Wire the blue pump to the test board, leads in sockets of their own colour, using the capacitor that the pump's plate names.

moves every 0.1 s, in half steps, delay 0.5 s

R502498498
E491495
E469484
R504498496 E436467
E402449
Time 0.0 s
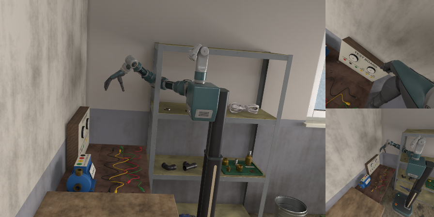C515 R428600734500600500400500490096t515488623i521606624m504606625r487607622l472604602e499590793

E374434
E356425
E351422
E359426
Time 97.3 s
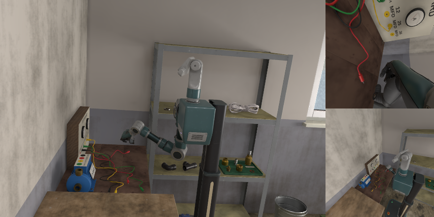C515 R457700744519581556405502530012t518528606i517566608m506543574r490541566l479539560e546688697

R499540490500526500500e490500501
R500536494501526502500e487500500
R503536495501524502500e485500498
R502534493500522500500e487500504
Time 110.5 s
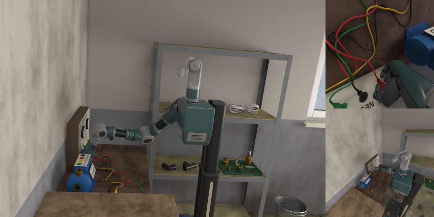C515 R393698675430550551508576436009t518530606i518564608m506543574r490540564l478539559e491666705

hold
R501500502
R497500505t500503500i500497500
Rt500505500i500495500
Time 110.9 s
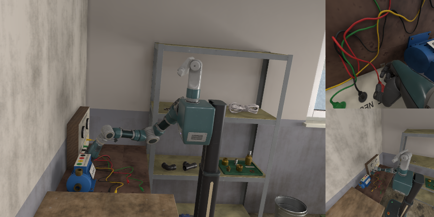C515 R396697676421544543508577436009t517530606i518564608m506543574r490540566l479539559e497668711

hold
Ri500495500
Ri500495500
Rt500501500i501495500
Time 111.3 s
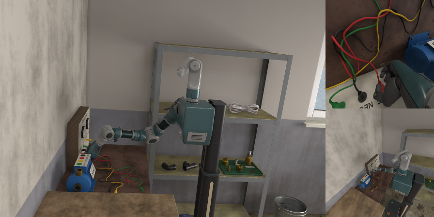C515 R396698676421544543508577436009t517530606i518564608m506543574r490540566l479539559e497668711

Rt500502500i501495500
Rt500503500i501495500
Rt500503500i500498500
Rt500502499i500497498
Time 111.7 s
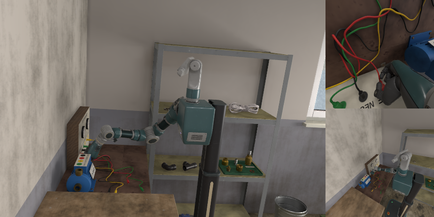C515 R395698676421544543508577436001t517535606i518558608m506543574r490540566l479539559e497668711

Rt501507496i501492495m500500497r500500498l500501498
Rt502512493i503487492r500500497l501500497
Rt502513493i503487492m500500497l501501497
Rm500500497r500500497l501501498
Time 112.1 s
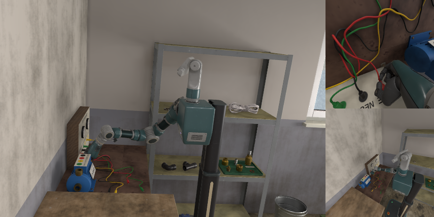C515 R395698676421544543508577436000t517536607i519554609m506543574r490540566l479539559e497668711

Ri503487491m500500497r500500497l501500498
Rm500500497l500500498
Rm500500497r500500497l500500498
R499498498
R495498497m500500497r500501497l500501498
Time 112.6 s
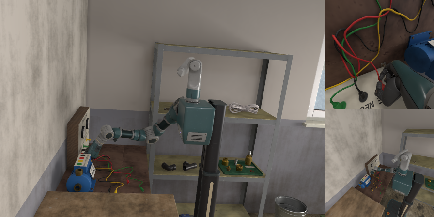C515 R395698676421544543508577436000t517536607i519554609m506544571r490540563l479540556e497668711

R490496495
R484496495m500500497r500501498l500501498
R477496494e487498485
R475494495e487498485
R475492495m500501499r499501499l500501499
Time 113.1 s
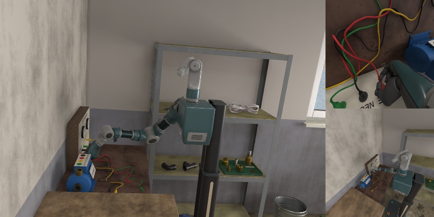C515 R395698676421544543508577436000t517536607i519554609m507544566r490540559l479540553e496668711

R472492496
hold
Ri502488495r500502499
hold
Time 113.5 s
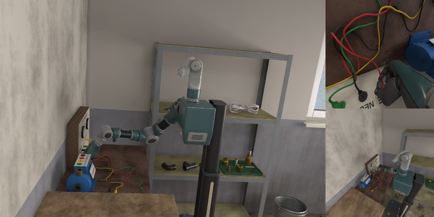C515 R394698676422545543509577436000t519538604i519553606m507544563r490541557l478541552e495668709

hold
R494492495
R508492498t500510496i502489495
R508494498t500506498i501494497m500500503r500499502l500499501
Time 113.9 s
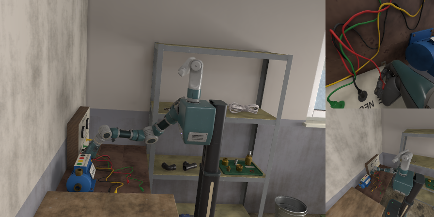C515 R392698676422545543509577437000t519538603i520552606m507545563r490543556l478542551e494668708

R505494496t499497502i499505499m500499506r500497506l501498505
Rt499492502i498512500m500499511r500497509l501497506
Rt499491502i498513500l501498507
R503498497t499491502i498510500m500499504
Rt500496500i500504500m499500502r500500502l500500502
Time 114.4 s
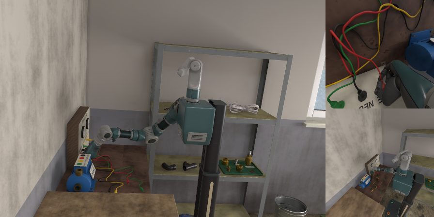C515 R393698676421544543509577436000t518538605i519553608m507545563r490543556l478542551e495668709

Rl500500501
Ri500499500r500500501
R503498497
R505496496
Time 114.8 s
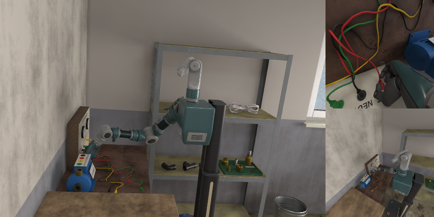C515 R393697675421544543508577436010t517529607i517566608m507543573r490540565l479539558e495668709

R516490497
R529484498
R546476494
R563472487498502501500
R575470477492514500500
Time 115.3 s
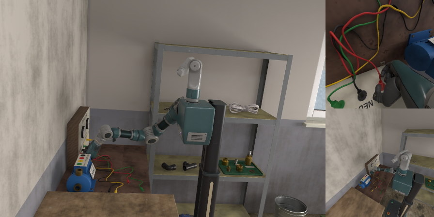C515 R394697676421544543508577436012t518528606i517566607m506543574r490540566l479539559e496668709

R579472465484526501500e533528486
R578476453475536501500
R574480448471542500500
R569484444471544500500
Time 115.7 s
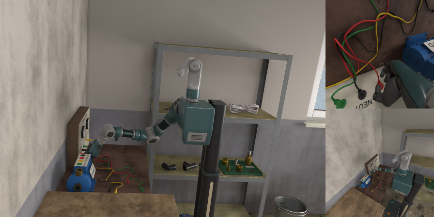C515 R400694675421544543508577436012t518528606i517566607m506543574r490540566l479539559e500669713

R564490441471544500500
R560494438471544500500
R556496437471546500500
R553500434471546500500
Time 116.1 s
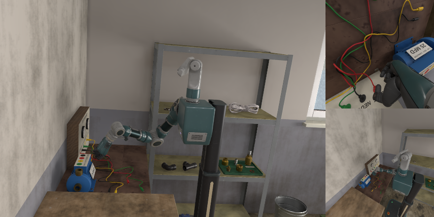C515 R417689668430550551495567426012t518528606i517566607m506543574r490540566l479539559e506676708

R549502433471544500500e515516445
R547504434471544500500e502506466
R543506437471544500500e495502476
R541508435469546501500e494502475
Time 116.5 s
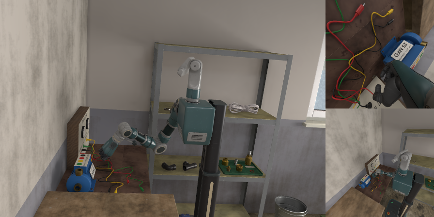C515 R430687657447562558470550419012t518528606i517566607m506543574r490540566l479539559e512683694

R540510433469546501500e498502471
R538512432469544501500e514506456
R536516433471544500500e532512440
R537518435471544500500e543514435
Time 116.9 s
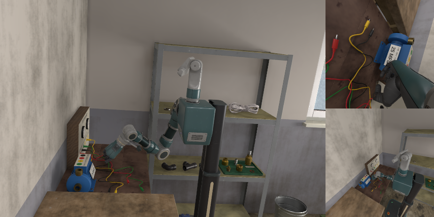C515 R441688643466574558444534424012t518528606i517566607m506543574r490540566l479539559e513685685

R535520435471544500500e534508448
R531522436469544501500e517502468
R529526437470546503500e504500480
R525532438469546501500e501500483
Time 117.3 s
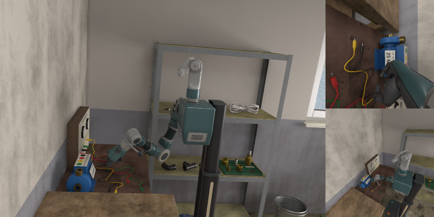C515 R449691630483586548422518441012t518528606i517566607m506543574r490540566l479539559e516686676

R522536441471544500500e500498485
R517538447473538502500e494498494
R512540457480530502500e486496502
R505542469487516500500e480496510
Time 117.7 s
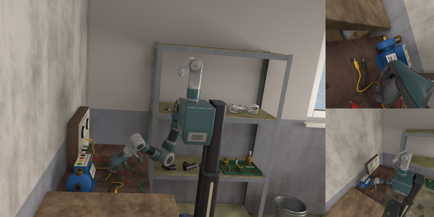C515 R456696616496595532406508466012t518528606i517566607m506543574r490540566l479539559e521687668

R501540481494506500500e477494515
R500526492e485496511
R501510496500500500500
hold
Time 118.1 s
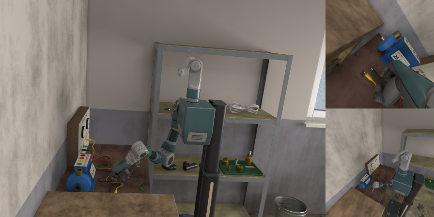C515 R460703603502599514400503493012t518528606i517566607m506543574r490540566l479539559e519687666

hold
R500500500
R498502501
R496506501
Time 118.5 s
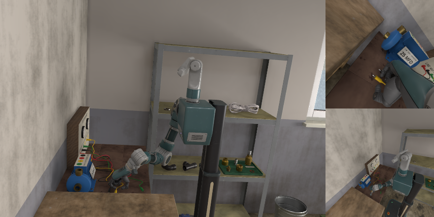C515 R460710600503599510400503498012t518528606i517566607m506543574r490540566l479539559e516686668

R494508502
R494510502
R494508500498500501500
R494508500
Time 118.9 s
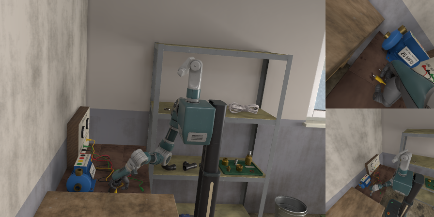C515 R460710600503599510400503498012t518528606i517566607m506543574r490540566l479539559e516686668

R494508502
R494508502501498502500
R494508500
R496510499
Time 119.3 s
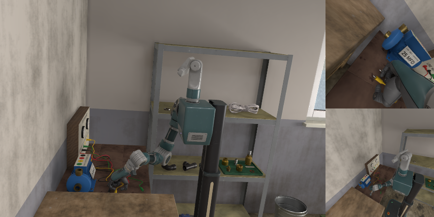C515 R459712600503599510400503498012t518528606i517566607m506543574r490540566l479539559e516686669

R498510499498500501500
R500508500
R500508500
R502510499
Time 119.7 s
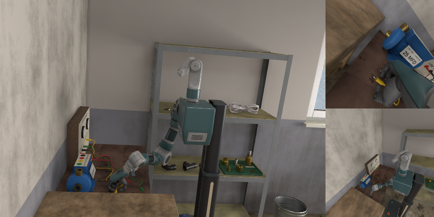C515 R457714601503600509400503497012t518528606i517566607m506543574r490540566l479539559e516686670

R501510498
R501510498
R502510499
R502510501
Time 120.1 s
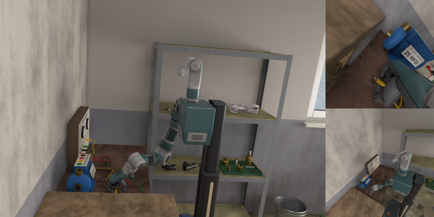C515 R456716601502600509400503497012t518528606i517566607m506543574r490540566l479539559e516686670

hold
R502500499i500500501
R502498499
hold
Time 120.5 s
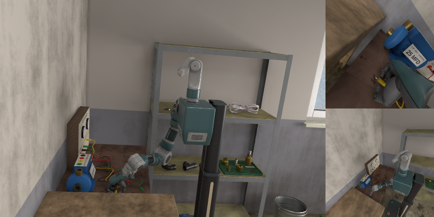C515 R456718600502600509400502497012t518528606i517566607m506543574r490540566l479539559e517686670

hold
hold
hold
Rt500505500i500495501
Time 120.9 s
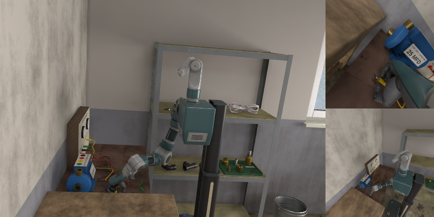C515 R456718600502600509400502497012t518528606i518566607m506543574r490540566l479539559e517686670

Ri500495500
Ri500495500
Rt500502500i501495500
Rt500501500i501495500
